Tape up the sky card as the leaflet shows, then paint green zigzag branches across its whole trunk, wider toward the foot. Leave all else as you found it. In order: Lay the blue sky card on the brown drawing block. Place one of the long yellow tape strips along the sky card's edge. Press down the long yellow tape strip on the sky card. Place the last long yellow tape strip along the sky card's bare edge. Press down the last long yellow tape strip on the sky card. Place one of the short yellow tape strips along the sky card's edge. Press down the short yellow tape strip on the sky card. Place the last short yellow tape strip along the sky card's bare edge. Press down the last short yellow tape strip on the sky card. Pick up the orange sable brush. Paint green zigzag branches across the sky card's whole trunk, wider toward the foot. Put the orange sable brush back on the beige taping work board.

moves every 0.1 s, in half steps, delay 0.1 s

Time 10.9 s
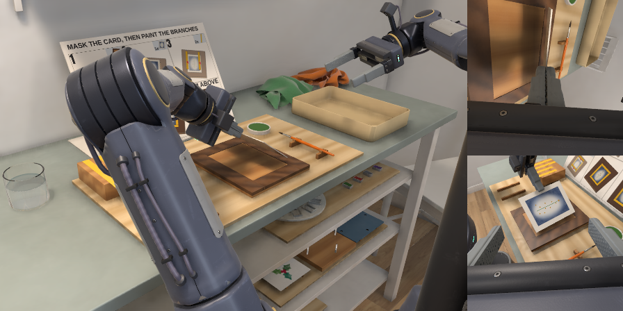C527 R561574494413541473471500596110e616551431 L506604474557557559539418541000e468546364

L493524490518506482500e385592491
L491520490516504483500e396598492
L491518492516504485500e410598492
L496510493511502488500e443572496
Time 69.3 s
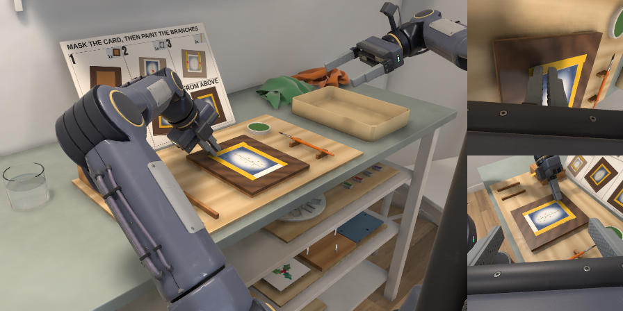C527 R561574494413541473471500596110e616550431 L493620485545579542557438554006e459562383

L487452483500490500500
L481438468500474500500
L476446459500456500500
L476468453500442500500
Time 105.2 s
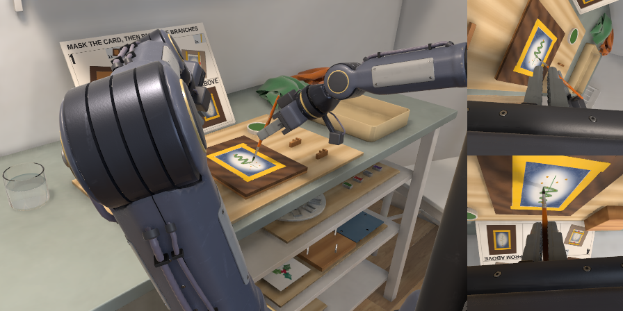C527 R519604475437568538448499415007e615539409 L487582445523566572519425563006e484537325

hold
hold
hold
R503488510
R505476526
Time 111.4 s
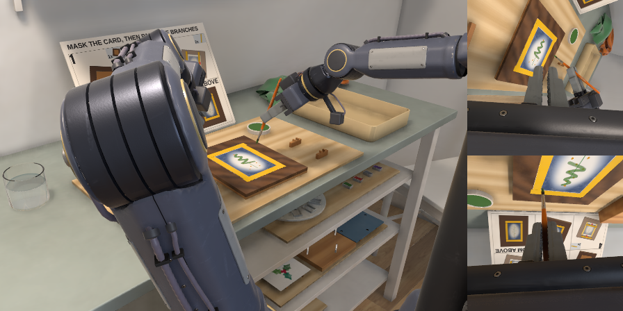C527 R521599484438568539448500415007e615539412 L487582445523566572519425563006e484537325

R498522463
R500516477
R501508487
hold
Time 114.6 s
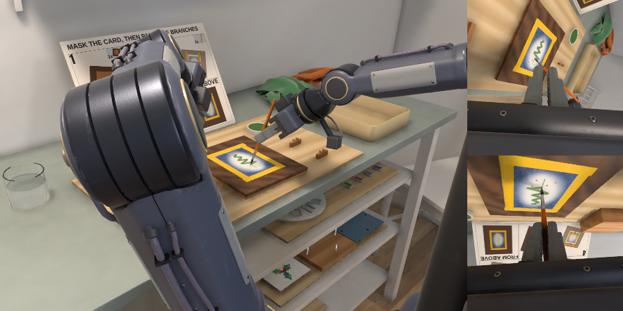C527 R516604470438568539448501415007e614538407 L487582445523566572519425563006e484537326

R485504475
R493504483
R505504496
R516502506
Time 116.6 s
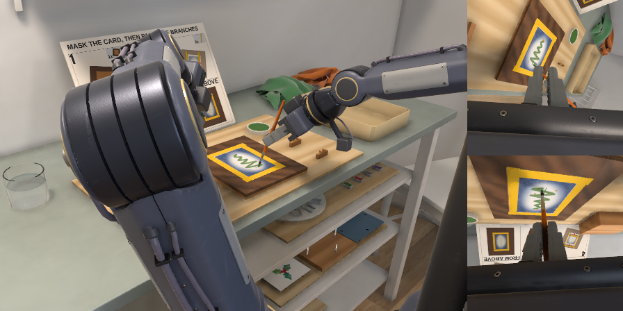C527 R521604468438568539447501415007e618538403 L487582445523566572519425563006e484537326

R481502476
R483502478
R483502478
R486502481
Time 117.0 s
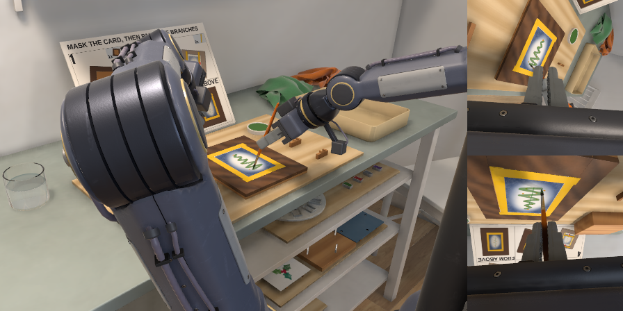C527 R518604464438568539447501415007e617537403 L487582445523566572519425563006e484537326

hold
hold
hold
R502494501491508507500
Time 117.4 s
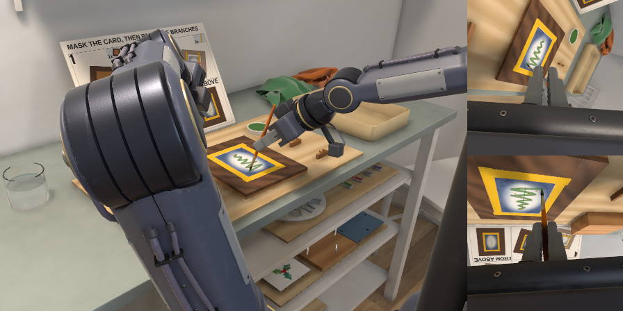C527 R516604462438568539447501415007e616537403 L487582445523566572519425563006e484537325

R504490505483520513500
R508484514474534520500
R514482519468544526500
R520482527458556535500
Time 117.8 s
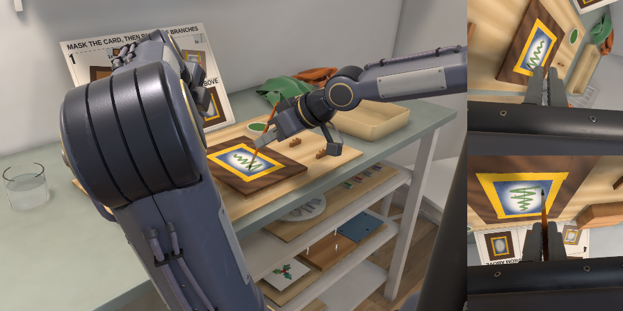C527 R517603464438568540438488423007e617537403 L487582445523566572519425563006e484537325

R524484533450564543500
R528486540445570549500
R531488543444572551500
R532490545442572552500
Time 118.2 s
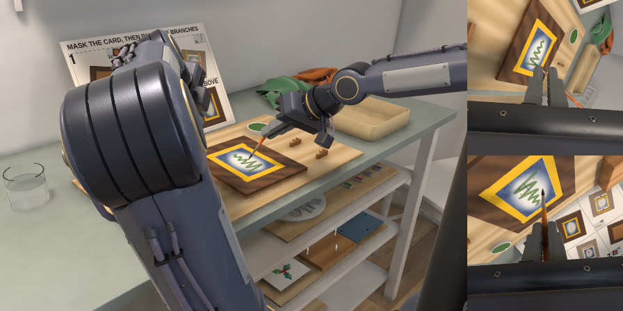C527 R520601469437565544422453458007e618537401 L487582445523566572519425563006e484537325

R535492548443572554500
R537498550443570556500
R538502552444568558500
R538506552442568558500
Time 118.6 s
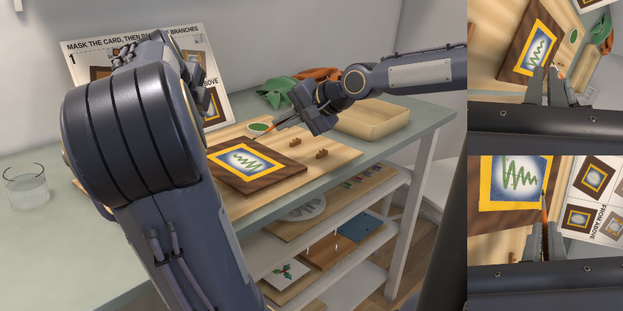C527 R528599481438560550447420530007e618537401 L487582445523566572519425563006e484537325

R538508552442568560500
R537514550444566560500
R537520548445564562500
R534524546447562561500
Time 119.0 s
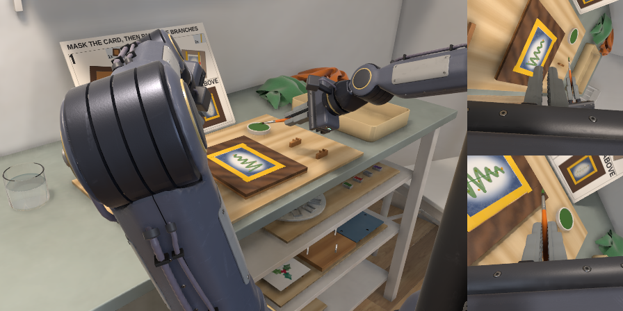C527 R535601492439556556506433574007e617537403 L487582445523566572519425563006e484537325

R534526545449560560500
R530532539453552555500
R527536536462542548500
R520538527473532537500
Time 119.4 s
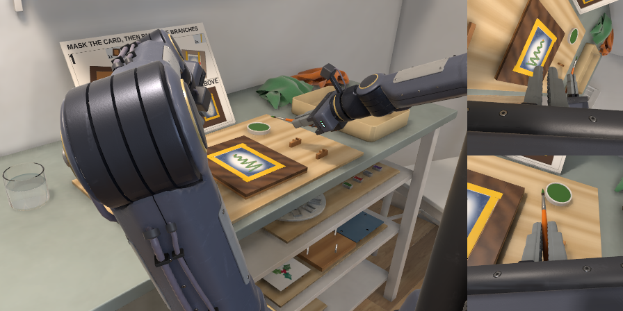C527 R542607501441553561559476577007e617539409 L487582445523566572519425563006e484537325

R517540522480524526500
R513540515489512513500
R509538510495504505500
R505528503
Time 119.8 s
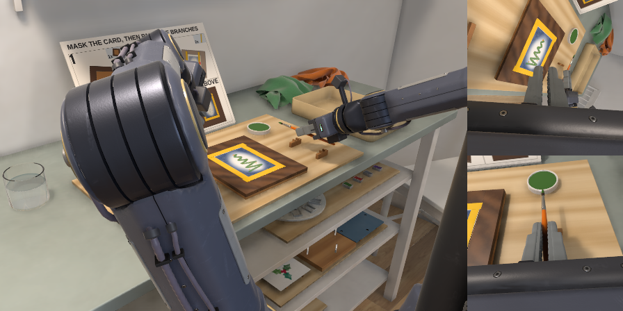C527 R545616506441551563574501568007e625546419 L487582445523566572519425563006e484537325

R502518499
R499508498
hold
hold
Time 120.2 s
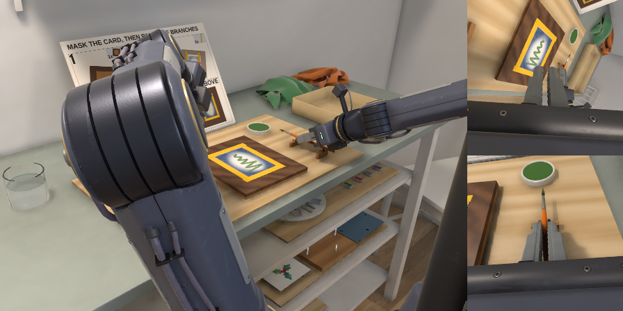C527 R546620507441551563574502567007e631552424 L487582445523566572519425563006e484537325

hold
R499502498
R499506498501498498500
R501510498
R501508498
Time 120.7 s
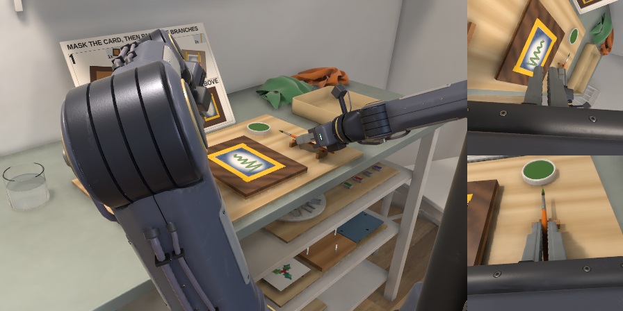C527 R546621507441551563574501568007e631552425 L487582445523566572519425563006e484537325

hold
hold
hold
hold
R499498498500500500523
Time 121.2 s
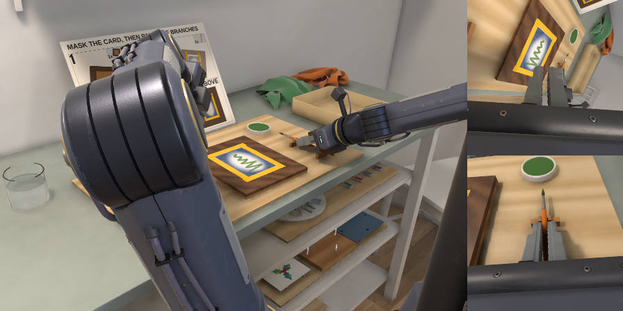C527 R546622507441551563573500568007e632553426 L487582445523566572519425563006e484537325

hold
hold
hold
hold
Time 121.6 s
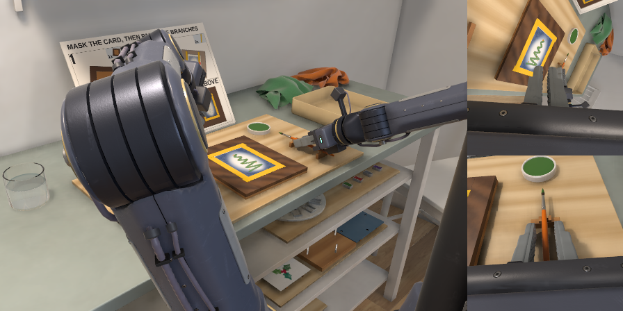C527 R546622507441551563573500568030e632553426 L487582445523566572519425563006e484537325

hold
hold
R501486498
R503472495
R507452490
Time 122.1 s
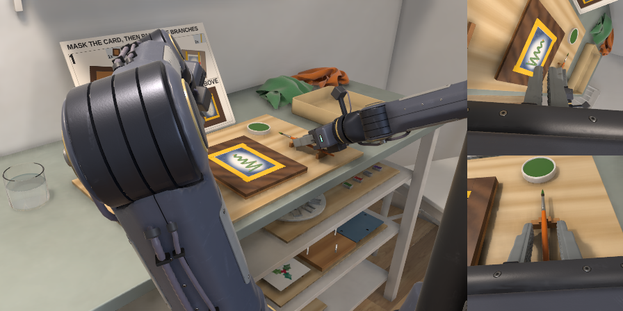C527 R546621507441551563573501568030e631552425 L487582445523566572519425563006e484537325

R514438484
R521426477
R529422469
R534430467
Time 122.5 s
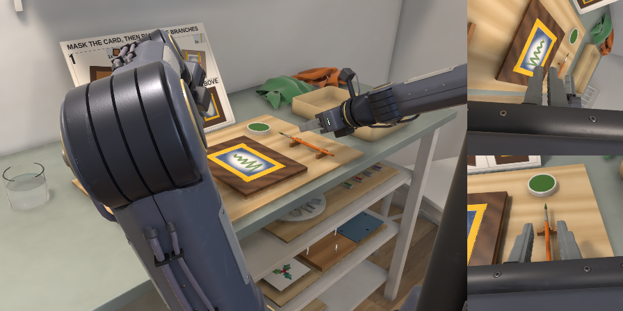C527 R549608503441551563573500568030e622541411 L487582445523566572519425563006e484537325

R532438468
R524452474
R518464482
R510478491
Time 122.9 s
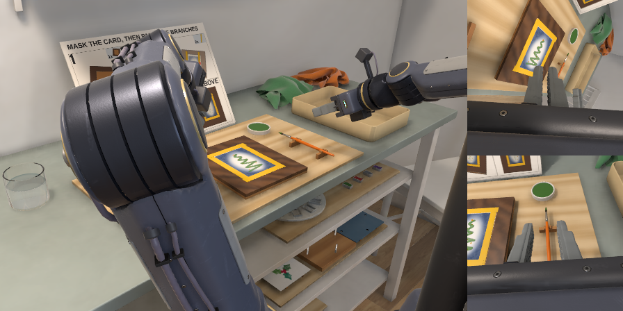C527 R554596498441551563573500568030e623538397 L487582445523566572519425563006e484537326

R505490495
hold
hold
hold
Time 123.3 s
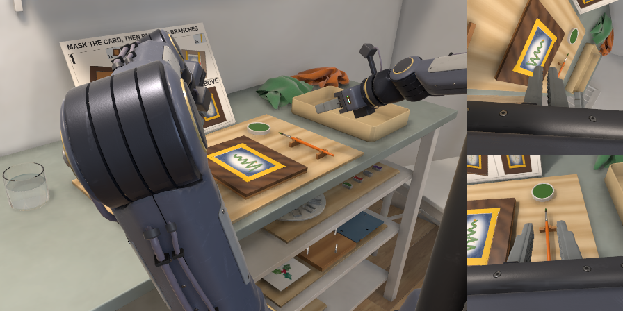C527 R555595497441551563573500568030e624538395 L487582445523566572519425563006e484537326

hold
hold
hold
hold
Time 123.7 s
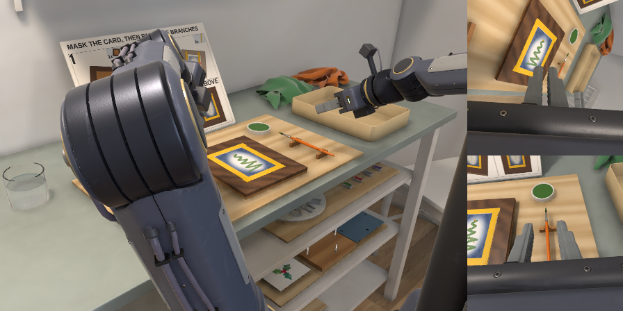C527 R555595497441551563573500568030e624538395 L487582445523566572519425563006e484537325

hold
hold
hold
hold
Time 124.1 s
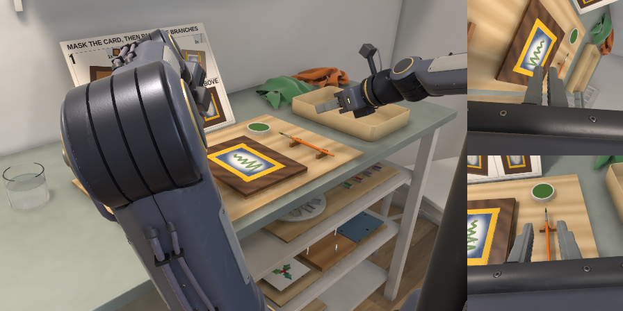C527 R555595497441551563573500568030e624538395 L487582445523566572519425563006e484537325

done
